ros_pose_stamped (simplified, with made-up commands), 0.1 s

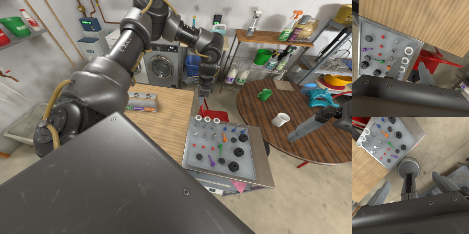R 367 -124 1359, 0 0 -100, 0 -100 0, 110. L 557 265 1111, 0 0 -100, 79 61 0, 44. Base. Head 42 53. Camera 105 49 1588, 45 40 -80, 66 -75 0
right_pose: {position: {x: 0.3671, y: -0.1240, z: 1.3593}, orientation: {x: 1.000, y: -0.001, z: 0.000, w: 0.000}}
right_gripper: {position: 0.1100}
left_pose: {position: {x: 0.5573, y: 0.2646, z: 1.1115}, orientation: {x: -0.440, y: -0.898, z: 0.001, w: 0.002}}
left_gripper: {position: 0.0440}
base: {forward: 0.0000, left: 0.0000, turn_left: 0.000}
head: {pan: 0.726, tilt: 0.924}

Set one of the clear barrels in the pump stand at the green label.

right_pose: {position: {x: 0.3673, y: -0.1237, z: 1.3591}, orientation: {x: 1.000, y: -0.001, z: 0.000, w: 0.000}}
left_pose: {position: {x: 0.5604, y: 0.2539, z: 1.0523}, orientation: {x: -0.539, y: -0.842, z: 0.001, w: 0.002}}
